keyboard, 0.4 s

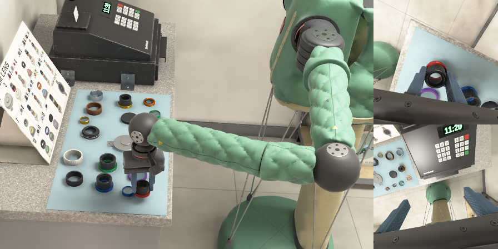R -61 742 1958, 0 100 0, 4 0 100, 110. L -37 1166 1247, 0 100 0, -98 0 -20, 37. Camera 1214, 5 60 80, 100 -8 0

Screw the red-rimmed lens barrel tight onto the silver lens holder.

R> a1 L> a24 r16 w85 q2 x6
